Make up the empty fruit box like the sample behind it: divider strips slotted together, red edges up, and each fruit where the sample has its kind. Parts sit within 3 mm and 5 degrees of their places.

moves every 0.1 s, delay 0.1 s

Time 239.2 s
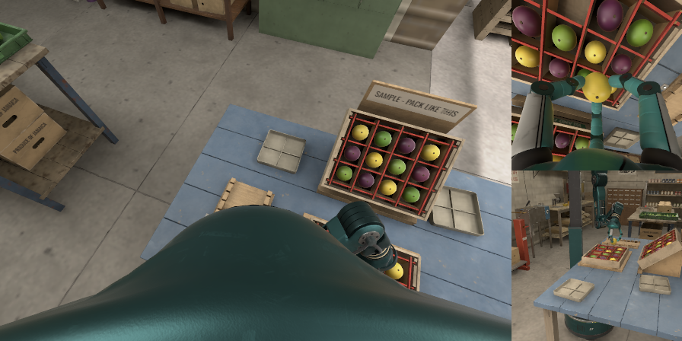C563 R564667266500600501413499550041t500471651i526515652m475514651e502648247

R520501443499507499500
R516506454498506499500
R511511468499505499500
R507516481
R503520491499501500500
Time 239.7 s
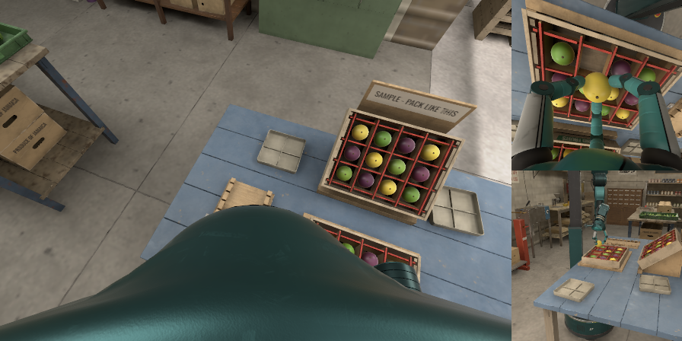C563 R572669239500600501420499560041t500471651i526515652m475514651e503648246

R501522497
R500522499
R500521500
R500518500
R500511500
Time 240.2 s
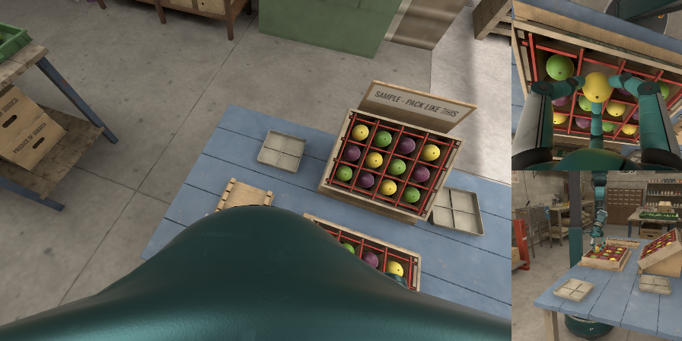C563 R573681236499600500420499560041t500471651i526515652m475514651e498648245

hold
hold
hold
Rt500506498i490494497m509495497
Rt500501500i499500500m501500500
Rt500499500i501500500m499500500
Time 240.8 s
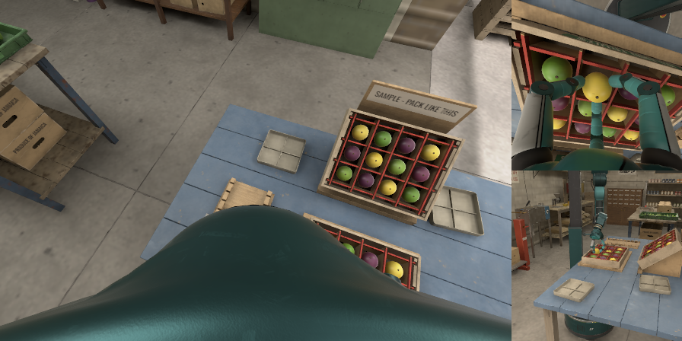C563 R573684236500600500420500560042t500471651i526515652m475515652e497648245

Rt500499500i501501500m499501500
Rt500498499i501501499m499501499
hold
Rt500499500
Rt500498501i502501501m498501501
R500494500t500498501m497502501
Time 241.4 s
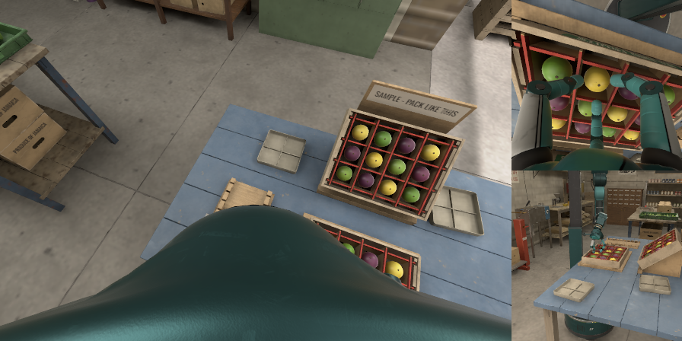C563 R573684236500600500420500560048t500468651i528516651m473516651e497648245

R500483501t500498501
R499473508
R498466519
R497465530t500499500
R497471538
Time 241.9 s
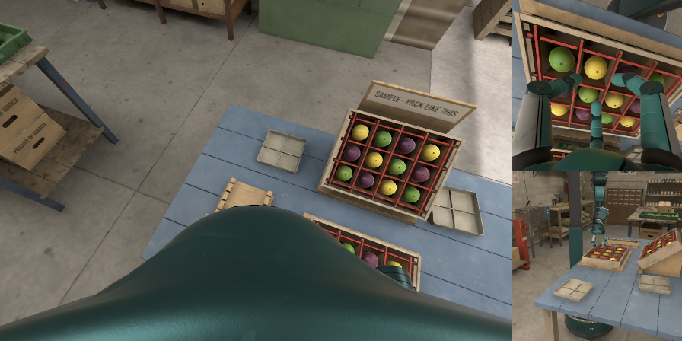C563 R573673240500600500420500560053t500465653i530517653m470517652e502648246

R497478537
R497485528
R498491517
R499496507
hold
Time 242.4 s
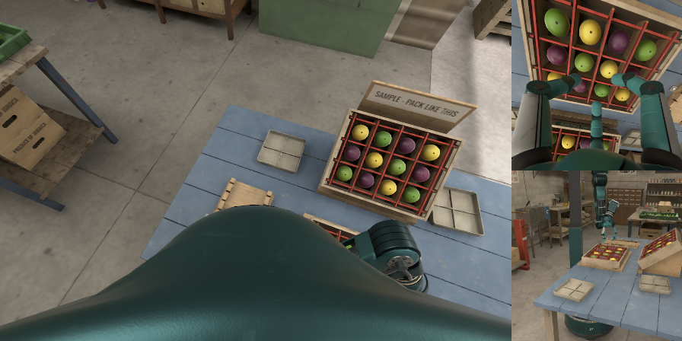C563 R571662256500600500420500560053t500465652i530517653m470517652e510647249

hold
hold
R500495500e500495500
R500487500e500486500
R500479500e500480500
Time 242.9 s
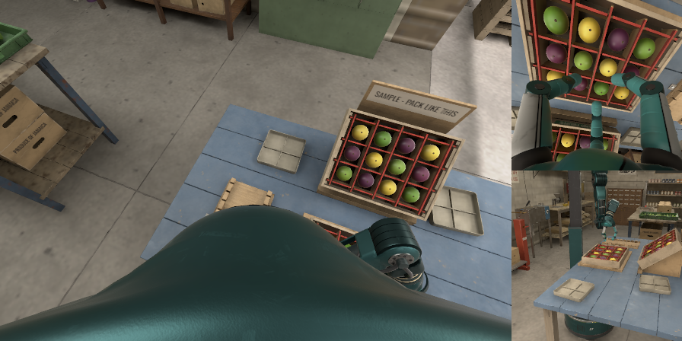C563 R571661257500600500420500560053t500465652i530517653m470517652e511647250

R500476500e501478500
R500477500e500479500
R500482500e497480499
R500491500e497487499
hold
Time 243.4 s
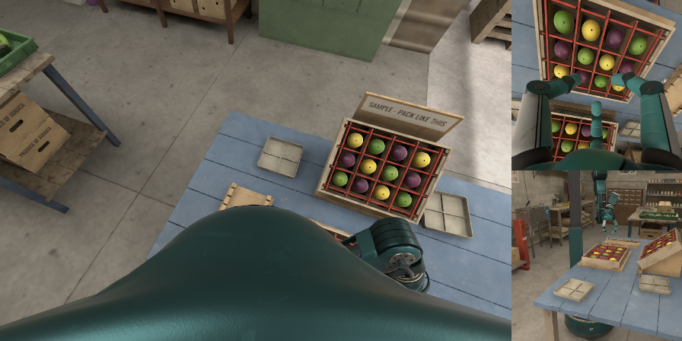C563 R572661257500600500420500560053t500465652i530517653m470517652e511647250

hold
R500499500
hold
hold
hold
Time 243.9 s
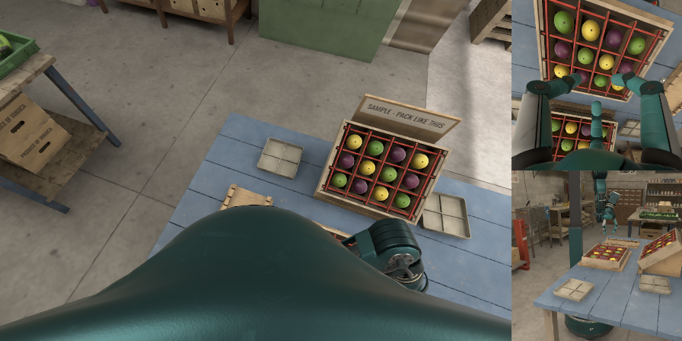C563 R572662257500600500420500560053t500465652i530517653m470517652e511647250

hold
hold
hold
hold
hold
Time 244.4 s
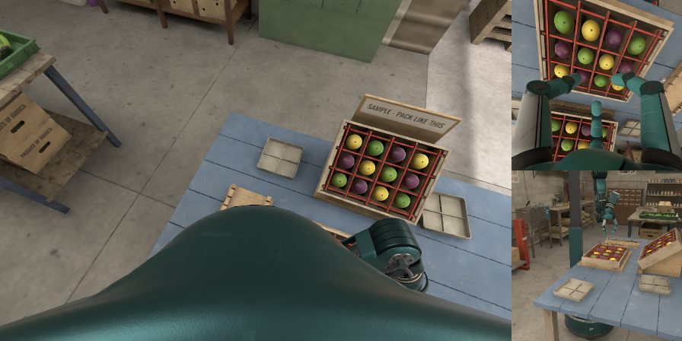C563 R572662257500600500420500560053t500465652i530517653m470517652e511647250

done
